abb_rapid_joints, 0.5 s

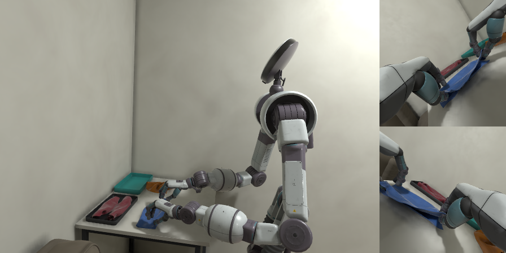R joints 14 18 -38 108 -27 -42 47, 619 7 52, 52 10 -85, 83 17 53, 0, tips 20 49 152, 28 65 155, 6 64 154. L joints 2 30 -13 106 31 -17 -5, 614 209 40, 55 -21 -81, -76 29 -59, 17, tips 21 -39 153, 30 -77 155, 6 -77 154. Torso joints 553. Base. Camera 266 1400 704, 16 -98 -14, -98 -17 6
T_ROB_R: MoveAbsJ [14.1,18.4,-38.2,107.7,-27.1,-42.0,47.4], vmax, fine, tool0;
T_ROB_R: g_MoveTo 0.0;
T_ROB_R: Set_thumb [19.8,49.3,152.4];
T_ROB_R: Set_index [27.5,64.9,154.6];
T_ROB_R: Set_middle [5.7,64.1,154.2];
T_ROB_L: MoveAbsJ [2.1,29.6,-13.4,106.4,31.0,-17.1,-4.7], vmax, fine, tool0;
T_ROB_L: g_MoveTo 17.1;
T_ROB_L: Set_thumb [21.2,-39.3,153.3];
T_ROB_L: Set_index [29.8,-76.5,154.5];
T_ROB_L: Set_middle [5.9,-77.2,154.4];
Set_torso [553.4];
Set_base [0.0,0.0,0.0];

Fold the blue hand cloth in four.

T_ROB_R: Set_thumb [24.3,69.8,144.3];
T_ROB_R: Set_index [28.6,49.0,148.1];
T_ROB_R: Set_middle [6.2,57.2,151.0];
T_ROB_L: MoveAbsJ [-1.8,31.2,-11.5,109.8,31.1,-16.8,-4.1], vmax, fine, tool0;
T_ROB_L: g_MoveTo 25.9;
T_ROB_L: Set_thumb [21.3,-34.6,153.3];
T_ROB_L: Set_index [29.8,-81.1,154.5];
T_ROB_L: Set_middle [6.0,-81.3,154.4];
Set_base [0.0,0.1,0.0];
